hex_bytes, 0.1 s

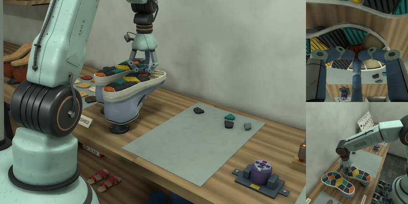R -31 366 1089, 0 100 0, 95 0 32, 8, tips 0 -14 133, 10 6 133, -9 5 133. Base. Camera 542, 0 41 91, 100 0 0

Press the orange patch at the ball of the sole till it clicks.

80380B80C800800800FFF8008127F37ED7F57F48137F57F4800800800
